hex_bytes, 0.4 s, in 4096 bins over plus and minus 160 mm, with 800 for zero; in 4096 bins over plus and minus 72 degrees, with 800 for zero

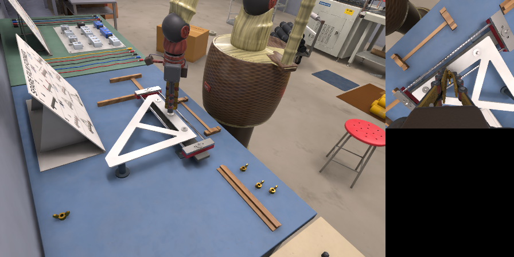R -25 502 743, 0 100 0, -3 0 -100, 14. Base. Camera 605, 7 63 78, 99 -11 0

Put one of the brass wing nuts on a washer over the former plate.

7FB7FF8578017FF9F1F00800800800
